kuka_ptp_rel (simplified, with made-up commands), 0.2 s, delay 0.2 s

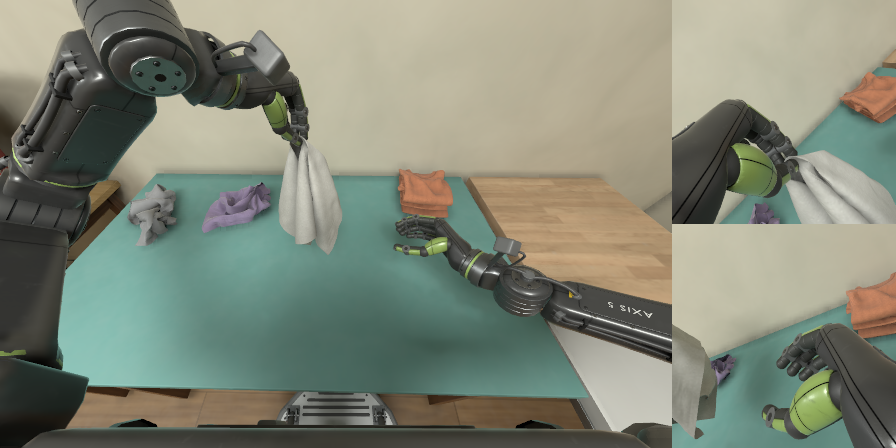R joints 50 80 -80 135 -29 -21 171, 417 -145 978, 25 90 -36, 97 -24 9, 42, tips 15 18 124, 21 76 125, 4 75 126, -12 76 122, -27 79 109. L joints 88 36 -50 119 64 -89 52, 469 66 1184, 25 -20 -95, -88 36 -31, 0, tips 18 -42 123, 21 -55 126, 4 -52 124, -13 -49 121, -27 -52 109. Torso joints 402. Base. Head 0 48. Camera 101 -1 1369, 67 0 -74, 0 -100 0

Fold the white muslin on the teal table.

R: PTP_REL {A1 -0.24, A2 -1.13, A3 -0.01, A4 -0.03, A5 1.30, A6 -0.37, A7 0.58}
R: GRIP(42.6)
L: GRIP(0.1)
